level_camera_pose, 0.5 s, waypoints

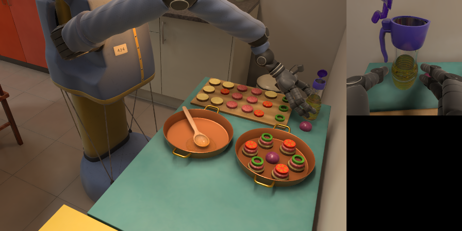R 544 671 993, 70 57 -43, -53 0 -85, 79, tips 0 -52 177, 15 50 178, -15 50 178. Base. Camera 729, 0 59 81, 100 0 0
R636668498570557457447500415079t500500500i500500500m500500500 B500500500

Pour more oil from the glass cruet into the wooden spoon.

R636668498570557457447500415061t500510500i500490500m500490500
